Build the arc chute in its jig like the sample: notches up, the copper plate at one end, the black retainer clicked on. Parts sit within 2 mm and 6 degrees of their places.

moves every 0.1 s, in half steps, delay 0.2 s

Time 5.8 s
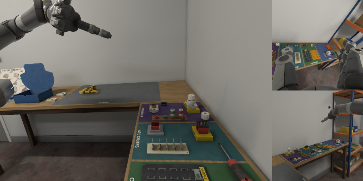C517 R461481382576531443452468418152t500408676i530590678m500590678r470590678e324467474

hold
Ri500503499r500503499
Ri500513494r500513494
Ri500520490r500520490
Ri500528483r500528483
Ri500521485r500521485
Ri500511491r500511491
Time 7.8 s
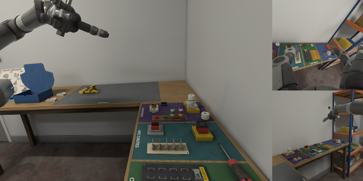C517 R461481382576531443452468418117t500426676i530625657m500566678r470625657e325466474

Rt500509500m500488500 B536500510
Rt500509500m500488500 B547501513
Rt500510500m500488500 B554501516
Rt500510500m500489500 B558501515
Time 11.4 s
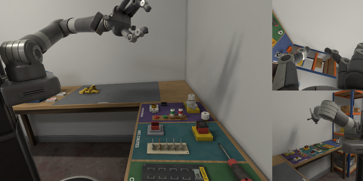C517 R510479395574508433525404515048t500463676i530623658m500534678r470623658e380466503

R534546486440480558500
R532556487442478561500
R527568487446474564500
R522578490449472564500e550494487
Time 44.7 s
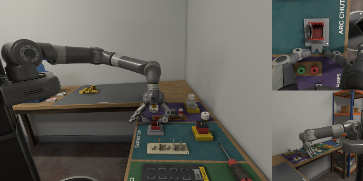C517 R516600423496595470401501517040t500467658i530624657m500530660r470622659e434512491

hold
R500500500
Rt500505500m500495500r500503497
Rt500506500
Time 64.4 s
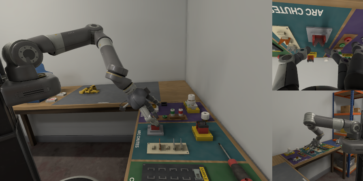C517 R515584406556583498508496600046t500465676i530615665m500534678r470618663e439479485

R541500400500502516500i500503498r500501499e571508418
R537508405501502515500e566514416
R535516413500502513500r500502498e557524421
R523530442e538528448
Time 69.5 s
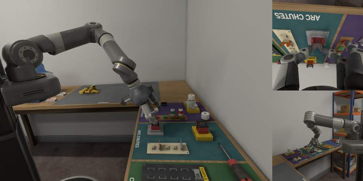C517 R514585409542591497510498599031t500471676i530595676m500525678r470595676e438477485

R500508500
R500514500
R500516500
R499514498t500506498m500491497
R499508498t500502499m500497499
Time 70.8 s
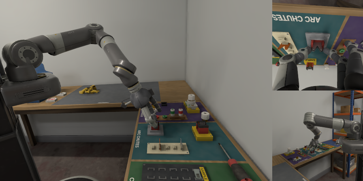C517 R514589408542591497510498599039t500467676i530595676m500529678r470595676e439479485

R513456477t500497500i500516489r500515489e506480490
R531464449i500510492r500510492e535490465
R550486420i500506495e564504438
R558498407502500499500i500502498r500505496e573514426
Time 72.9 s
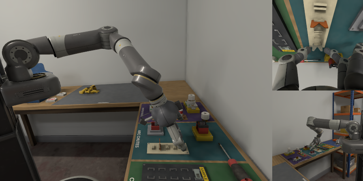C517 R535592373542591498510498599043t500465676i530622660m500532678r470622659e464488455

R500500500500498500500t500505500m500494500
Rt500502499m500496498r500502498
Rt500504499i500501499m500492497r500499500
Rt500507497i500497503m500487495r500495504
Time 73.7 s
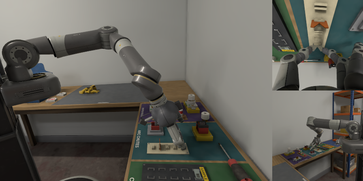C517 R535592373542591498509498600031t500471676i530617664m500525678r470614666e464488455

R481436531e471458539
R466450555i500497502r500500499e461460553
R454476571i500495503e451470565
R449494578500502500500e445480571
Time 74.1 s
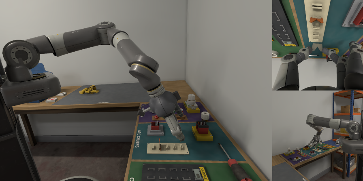C517 R533581376542591498509498600031t500471676i530606671m500525678r470609670e461481459

R448500581i500498501r500503498e441484571
R447502582i500498501e438486566
R448504581e435484560
R457506567e444492549
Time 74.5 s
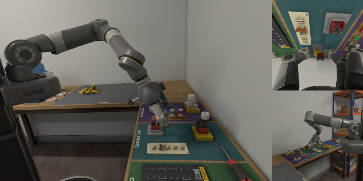C517 R524578391543590498510498599031t500471676i530602673m500525678r470603674e449476474

R470514546
R484518525
R494516510
R498510501501500502500
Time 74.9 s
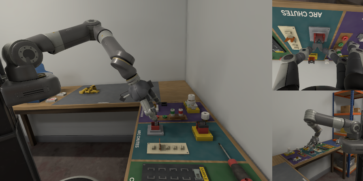C517 R513579407543590498510498599031t500471676i530601674m500525678r470604673e437474485

R500506500
hold
hold
hold
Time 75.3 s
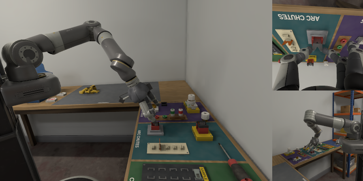C517 R512582409542591498510497599031t500471676i530601674m500525678r470604673e437475486

hold
R499504498499500498500
R499506498496500497500
R500508500
R501508502
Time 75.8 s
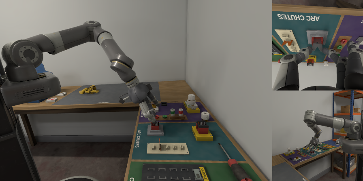C517 R512583409543590497510498599031t500471676i530601674m500525678r470604673e437475486

R500510500
R500510500
R500508500
hold
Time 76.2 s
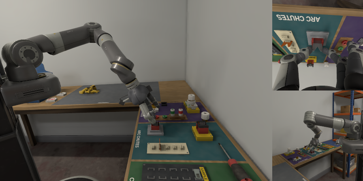C517 R512585409543590497510499599031t500471676i530601674m500525678r470604673e436477486

hold
hold
hold
R500506500
R500512500
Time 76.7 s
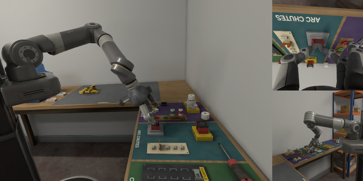C517 R512585409543590497510499599031t500471676i530601674m500525678r470604673e437478486

R500516500e502516504
R500514500t500506498i500499500m500491498r500503498
Rt500502499m500497499r500501499
Rt500499500i500501500m500501500r500501500
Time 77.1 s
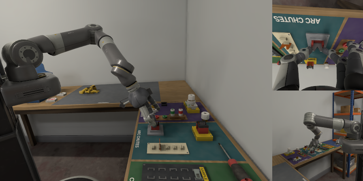C517 R512588409543590496510499599031t500471676i530601674m500525678r470604673e437480486

Rt500498500m500502500
Rt500497500m500503500r500502499
Ri500499500
Ri500503498r500504498
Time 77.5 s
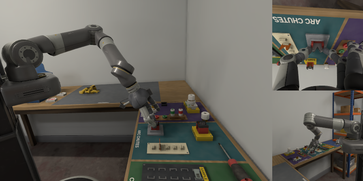C517 R512589409543590497510499599035t500469676i530602674m500528678r470604673e438481486

Ri500511493m500501500r500511492
R499496498t500497500i500514491m500505500r500512491
R501478493t500496500i500512491r500509493
R503460480502500504500i500510492m500504500r500514489
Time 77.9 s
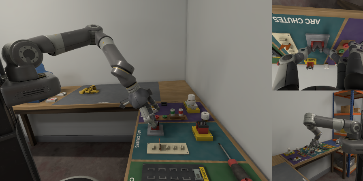C517 R512588409543590497510499599039t500467676i530608670m500530678r470609670e437481486

R507464451504498516500i500510492e544470451
R511482419508498527500i500508494e577482419
R514494404509500534500e589492397
R512500405510500535500i500501499r500502498e586504390
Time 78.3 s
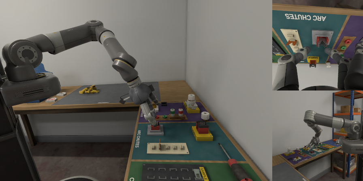C517 R513582401536593499509498600047t500464676i530622659m500534678r470621660e441475482

R509508408509500534500i500502498e577518390
R509522416509500529500r500502498e566528396
R506534444505500518500
R503540476
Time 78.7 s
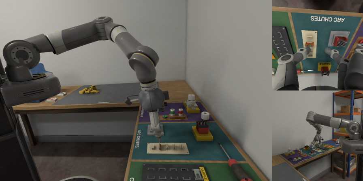C517 R515582383514599505510493599047t500463676i530623659m500534678r470622659e460476459

R499532498
R499518503
R502510499
hold
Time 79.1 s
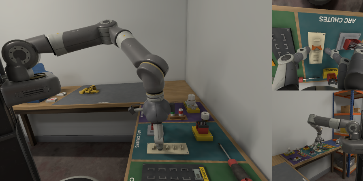C517 R515591376506600508511492599047t500463676i530623659m500534678r470622659e466482449

hold
R499500503
hold
hold
hold
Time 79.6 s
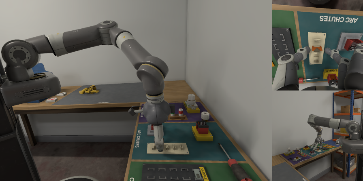C517 R515592375506600508511492599047t500463676i530623659m500534678r470622659e466483449

hold
R499500498t500504500i500502498m500495500
Rt500505500
Rt500505500m500495500
Rt500505500m500495500
Rt500505500m500495500
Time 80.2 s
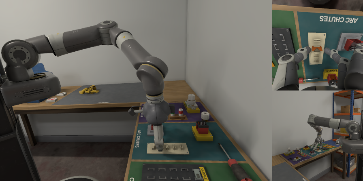C517 R515592375506600508511492599042t500466676i530622659m500531678r470622659e466483449

Rt500505500m500495500
Rt500501500m500498500r500502498
Rt500503499i500501499m500494498r500501499
Rt500505498i500497502m500489496r500497502
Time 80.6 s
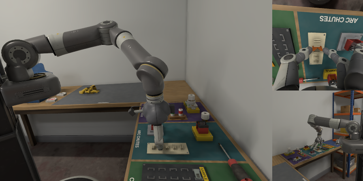C517 R515592375506600508511492599033t500471676i530622659m500527679r470622659e466483449

Rt500507498i500493506m500487496r500493505
R500496500i500492506m500489497r500492506
R500474500t500508498i500494504m500488497r500495504
R498450505i500495503r500498501
R496438527i500493504
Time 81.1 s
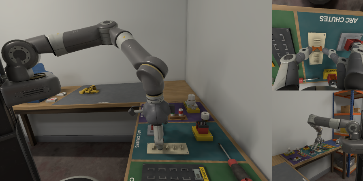C517 R515591375506600508511492599031t500471676i530614666m500525678r470611668e466483449

R495442553i500492505e469464544
R493464579500498500500i500492505r500502498
R489488593i500493504
R489498597
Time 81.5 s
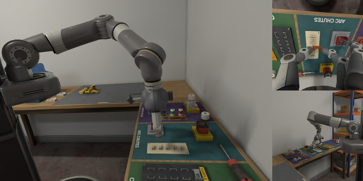C517 R515579381507599508511492599031t500471676i530606671m500525678r470604673e461475454

R489502593
R492510573501500502500e468502545
R496518548
R501518522
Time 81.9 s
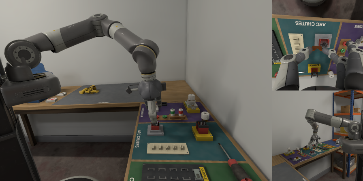C517 R512578402507600507510492599031t500471676i530599675m500525678r470602674e451471469

R499514507i500498500
R498508501
Ri500498501
Ri500497501
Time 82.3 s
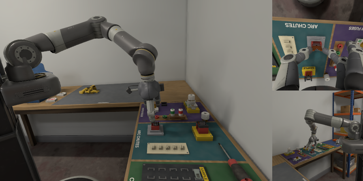C517 R512581409506600508510492599031t500471676i530598675m500525678r470602674e449473472

hold
R500500500
hold
hold
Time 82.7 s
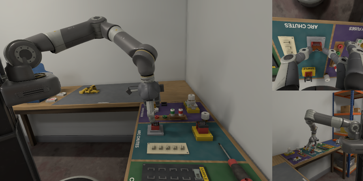C517 R512582409506600508510492599031t500471676i530594676m500525678r470602674e449473472

R500502500
R500506500497502499500
R500508500
R500508500500500500500
R499510498
R499510498
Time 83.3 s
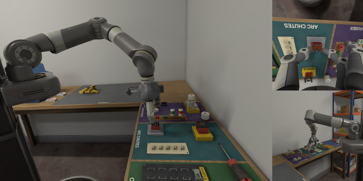C517 R512583409506600507511493599031t500471676i530594676m500525678r470602674e449474473

R500506500
R501504502
hold
hold
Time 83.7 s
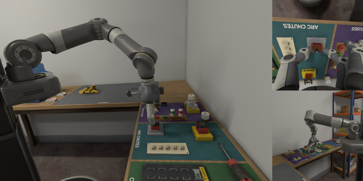C517 R512585408506600507511492599031t500471676i530594676m500525678r470602674e450475473

hold
R500504500
R500510500
R500514500
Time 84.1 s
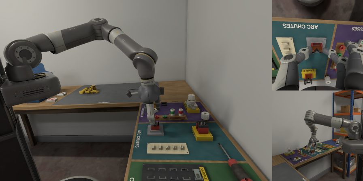C517 R512585409506600507511492599031t500471676i530594676m500525678r470602674e450475473

R500512500
R499508498
hold
hold
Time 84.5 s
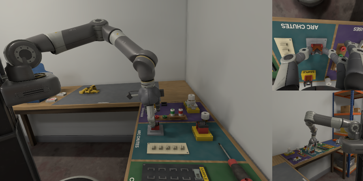C517 R512588409506600507511492599031t500471676i530594676m500525678r470602674e450476472

hold
Rt500505499i500502499m500492498r500507496
Rt500489505i500510495m500510504r500509494
Rt500463507i500517491m500537506r500516489
